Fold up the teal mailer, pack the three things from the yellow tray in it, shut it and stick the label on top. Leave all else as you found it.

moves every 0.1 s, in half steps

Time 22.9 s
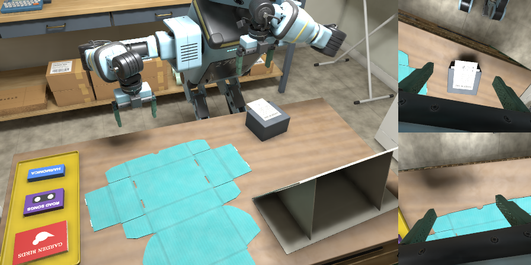C544 R446680451500600500591500541110e401651508 L548656494500600500592500540110e614635510

hold
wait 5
R503506497500504496460 L504502498500500500460
R524532481503520472460 L527506486495498498460e529486511
R553556462505534450460e497516508 L547510473488498498460e557466526
R594542451505522452460 L552510473488498498460e557464530
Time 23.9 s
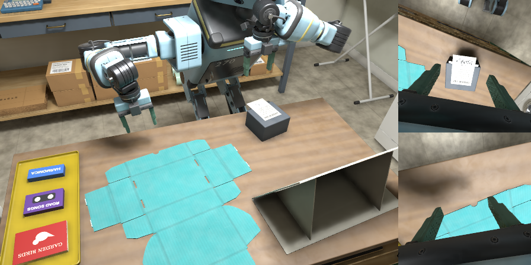C544 R452687447519598501594481528076e400652509 L553657491501600496591501541079e621632513

R630512448503502466460 L543508479492500497460e544472527
R643484454497490482460 L538506482493500499460e537474525
R642462461493486494460 L537506484493498499460e533474525
R638436467487484506467 L538506488492498497465e533478525
R632420472480486515500 L542506486492500497500e534490523
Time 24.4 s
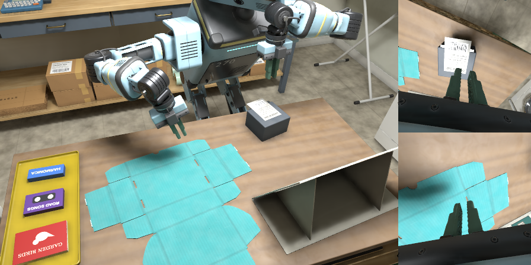C544 R488681435533594500588469535004e415648485 L564659486503599488591502542007e631625520

R612402478472494525500 L549508483492500497500
R591388485464504533500 L560510483489500496500
R567374489452522540500 L580512483487500495500
R552374495443532540500 L597514482486500493500
R573426519453524527500e592404491 L603518486485500491500
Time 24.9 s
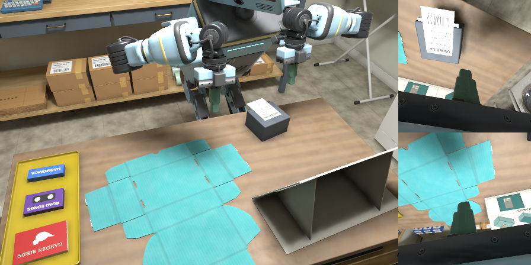C544 R512650431499592462595513528000e442626468 L584663481507597478591503541000e645628528

R603494543472510510500e586414502 L599516492487502490500
R616546561494494496500e575448498 L579514496491502493500
R615574575512482486500e565492485 L557510501494502496500
R609586586526478480500e552522475 L543508503496502495500
R598580591531478476500e544534475 L538506501496500495500
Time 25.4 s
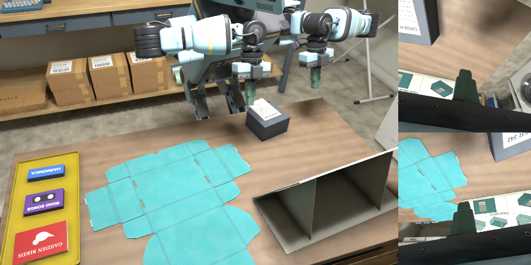C544 R542660448504591459594511533000e462616466 L604666480512594470592501539000e658633539

R559550562522486484500 L522504501
R520518522510494493500 L507502501
R502502504
hold
hold
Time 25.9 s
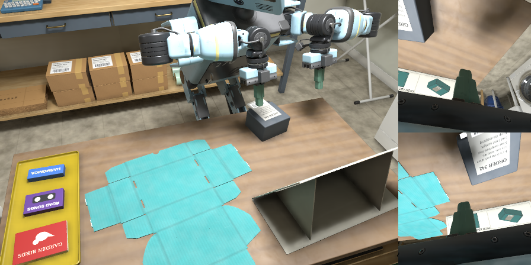C544 R549667456513594468592500539000e465619464 L607667481514594469592500540000e660634541

hold
R498500496501500497500
R496500495500502496500
R493502494500504496500e489494505
R492500491499506494500e480488509
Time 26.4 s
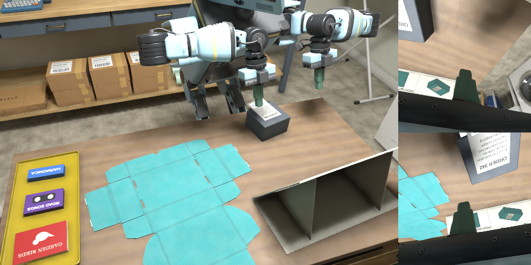C544 R549667455515594469593498538000e464619464 L607667480514594469592500540000e660634541

R491498489501508491500e476488510
R488500488502508490500e476490510
R486500487502508488500e471490513
R485500485501510487500e465490515
R482498484503512486500e462488518
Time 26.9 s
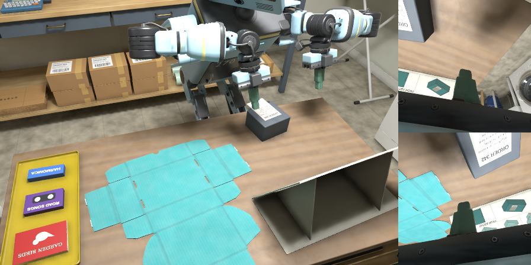C544 R545667451522592468595488530000e456616467 L607667481513594469592500540000e660634541

R479496483504514483500e459490520
R479496481505516481500e452494521
R477496482505516476500e448496525
R476494484506516473500e447496529
R476492484508516473500e445498530
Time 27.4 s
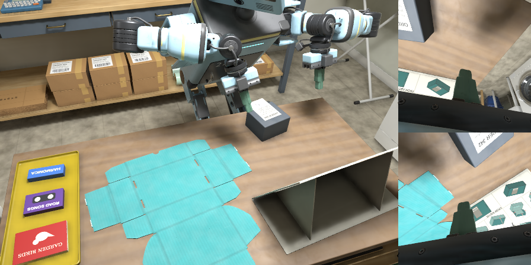C544 R539666447536588468593468515000e443614474 L607667480513594469592500540000e660634541

R476490484508518468500e444504533
R477490486511518465500e441508534
R476488489512518462500e440514537
R476484489511518460500e440518539
R476480491512518458500e440526539
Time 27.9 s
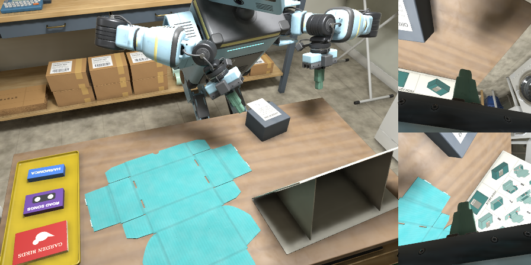C544 R532662443558575468578437495000e427617484 L607667481513594469592500540000e660634541

R475478493513518455500e442534538
R473478492514518457500e444540537
R469478489513516460500e447544538
R466482486510516463500e452550536
R463488485509514470500e459554531
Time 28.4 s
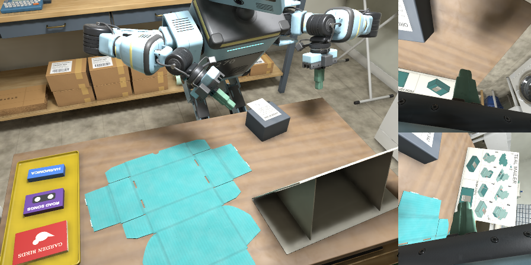C544 R524656440578551464545414476000e412629494 L607667481513594469592500540000e660634541

R461496484508512477500e467558525
R462504484507512486500e472556521
R464510483506510493500e481558512
R467518484506506498500e488556507
R472524486506504499500e490558507
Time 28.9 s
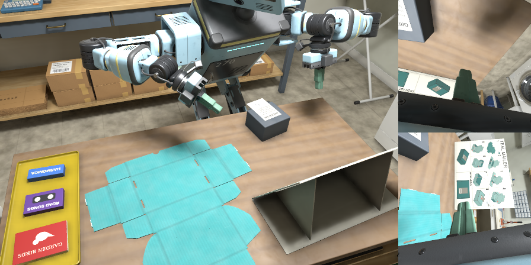C544 R514658436581543459531411467000e405645499 L607667481513594469592500540000e660634541

R481526491505500502500e497558497
R489528496506498504500e504558489 Le502502499
R499530498507496506500e509556485
R510526502505492507500e517550478 Le502494504
R520526507505488507500e521548473
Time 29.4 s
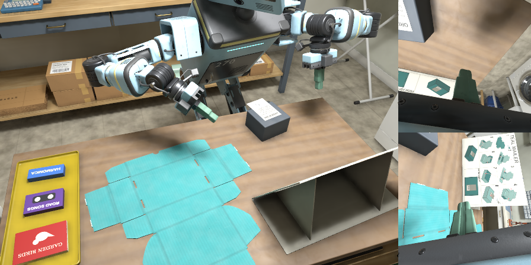C544 R512665435580548464535414463000e407661496 L607667481513594469592500540000e660634541

R528524510505486507500e531542465
R536524513504484509500e534540462
R542520517502482510500e537536460
R545516520500480511500e541526458
R549514522499478513500e546516454
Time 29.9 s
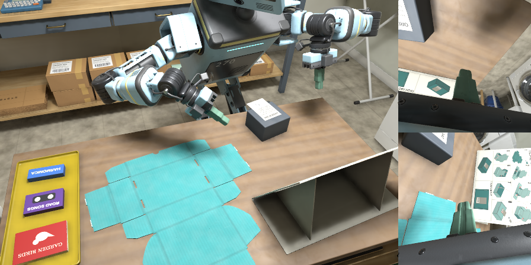C544 R523671439580556479548419467000e417671485 L607667481514594469592500540000e660633541

R550510524496478515500e547508453
R550506526494476516500e550504454
R549506527493476518500e552496454
R545504529491478519500e553484456
R542502527492478521500e553482457
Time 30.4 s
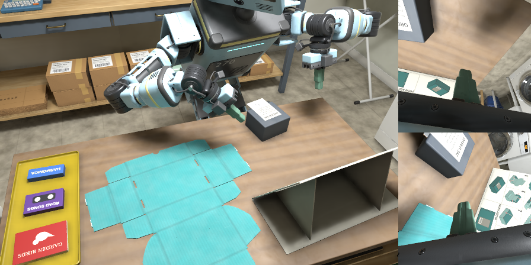C544 R536673446573568492566427484000e431671472 L607667481514594469592500540000e660633541

R540500526490478522500e557478460
R535500526486478523500e552470464
R530498524485480522500e546464469
R527498521485480522500e547462473
R523496518484482524500e550460474
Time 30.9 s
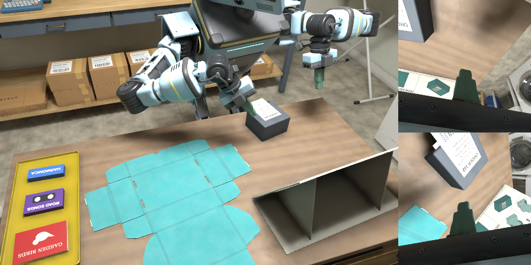C544 R545673452560580496580440505000e445662463 L607667481514594469592500540000e660633541

R520496515482484525500e545456478
R514496513482486523500e545460483
R511492510483488522500e542460486
R508494508483488522500e539456490
R507492506483490521500e536454493
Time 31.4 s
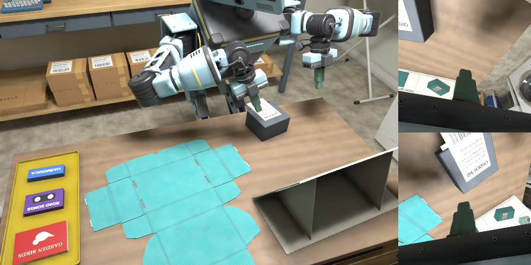C544 R549672456539591489590465527000e457650458 L607667481514594469592500540000e660633541

R504490505485492520500e531458495
R501490502486494519500e525460498
R500492500486494517500e526462500
R500492500486494517500e524470500
R500490500487496514500e524474500
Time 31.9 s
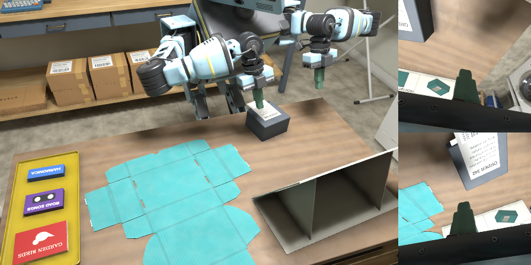C544 R550669456524595477592486537000e464640457 L607667481514594469592500540000e660633541

R499490498490498513500e516474502
R497492499491498510500e512474503
R497494499491498508500e510482502
R499494498494498507500
R499496498496498506500
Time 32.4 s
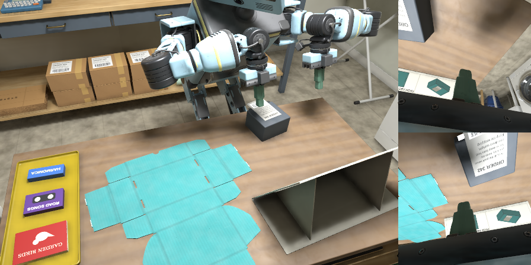C544 R549667456515594470592498539000e468634458 L607667481514594469592500540000e660633541

R499498498497500503500
R500498500
hold
hold
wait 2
B500497500
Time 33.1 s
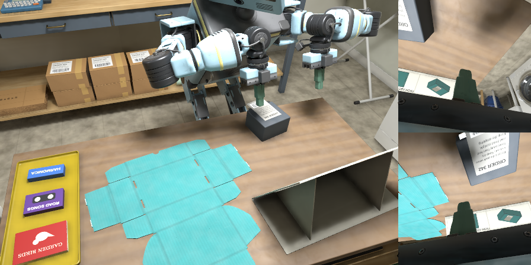C544 R549667456514594469592500539000e469634458 L607667481513594469592500540000e660633541

B500494499
B501490499
B501487499
B501484499
B501481499
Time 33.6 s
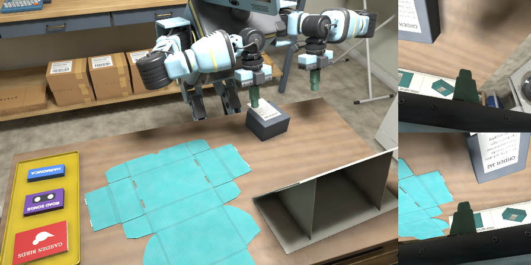C544 R544667453513594469592500539000e463634456 L601667478513594469592500539000e654633538

B501479498
B501476498
B501474498
B501472498
B501469497
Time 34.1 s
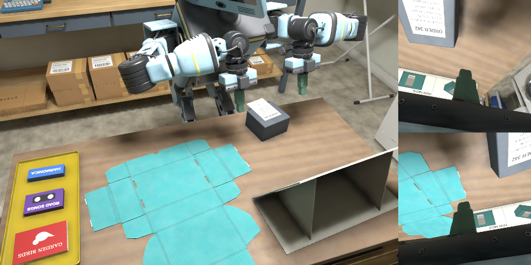C544 R530667447513594469592500538000e450634450 L588667471513594468592500539000e642633531

B501467497
B502466497
B502465497
B502463497
B501462497
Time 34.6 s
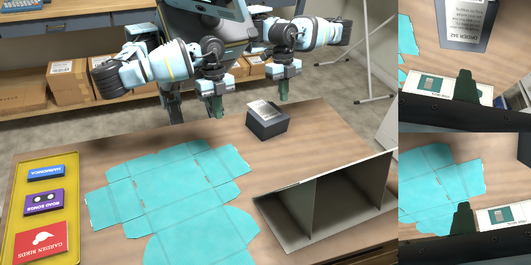C544 R514667439513594469593500537000e431634443 L572667463513594468593500538000e624633521

B501462497
B502462497
B502462497
B502462497
B502462497
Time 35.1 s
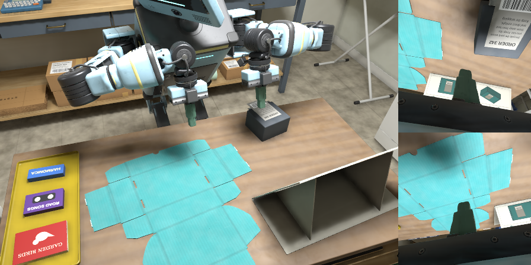C544 R491667429512594468593500536000e410634434 L549667452512594468593500537000e604633511

B502463497
B501464497
B501465497
B501467497
B502469497
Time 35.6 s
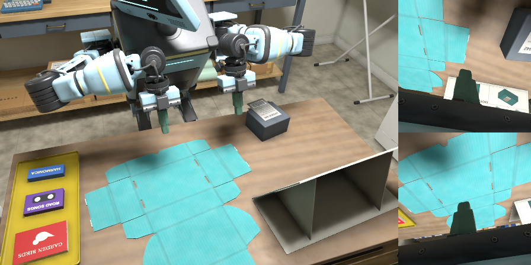C544 R471667421512594468594500535000e390634427 L529667443512594468594500535000e585633502

B502471497
B501472498
B501475498
B501478498
B501480498
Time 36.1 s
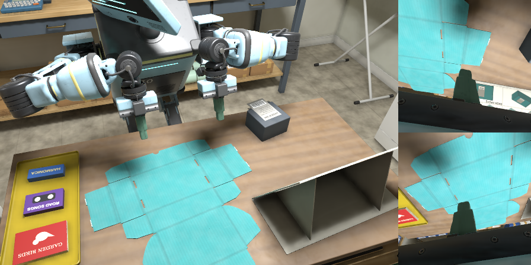C544 R456667415512594468594500534000e376634422 L515667437512594468594500535000e571633495

B501483499
B501486499
B500489499
B500493499
B500496500
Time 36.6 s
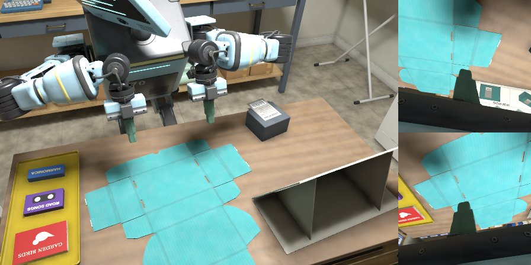C544 R449667412512594468594500534000e369634419 L508667434512594468594500534000e564633491

hold
hold
R478544499508496503500 L490544513508496503500
R457588497517492508500 L478588525517492508500
R447604494519492509500 L472606527519492509500
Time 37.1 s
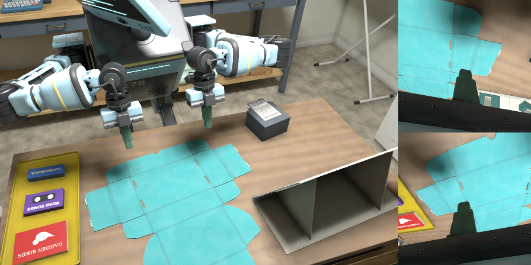C544 R444676412510596474593500537000e364640419 L505676437510596474593501537000e564638490

R449604498519492509500e450552506 L475602528518492507500e499548487
R450602500519490509500 L475602533521492508500e497548488
R452594499518490507500 L476594530518492507500e495546489
R471556497 L486558517511496504500
R491518499503500501500
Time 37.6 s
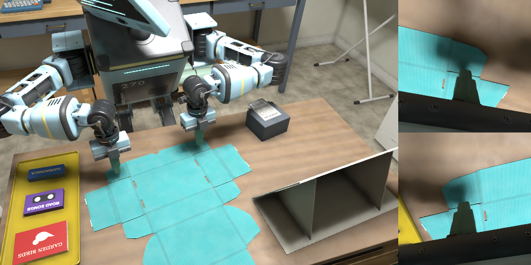C544 R432701411505599490590500544000e353652421 L499701443505599490590500543000e563650487

hold
hold
hold
hold
R500514500 L500516500
R500530500 L500532500
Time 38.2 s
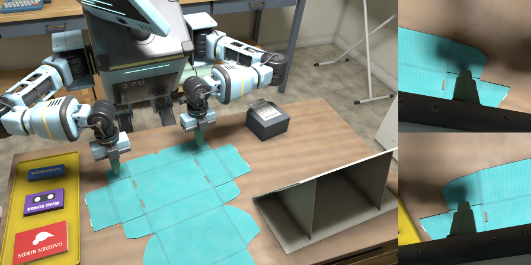C544 R432701412505599490590500543000e353653421 L499701444505599490590500543000e563651487

R498538501 L501538502
R502532504 L503532501
R511520515503504501500 L515520504503504503500
R523520527509506505500 L532520508508506503500
R536520539513508505500 L549522512512510502500
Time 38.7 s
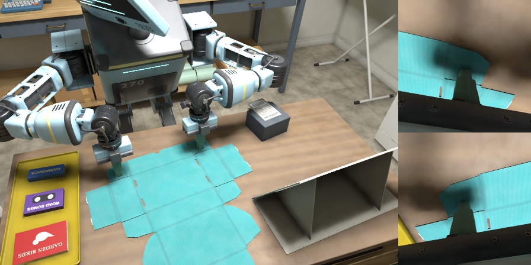C544 R433706414503600491591501541000e355655420 L501706444503600492591501541000e565654489

R543520545512510503500 L558522514512512503500
R541520544512510503500 L556522513512510502500
R536520537512508502500 L548522510509508501500
R523520523507504501500 L532522508
R512520512504502500500
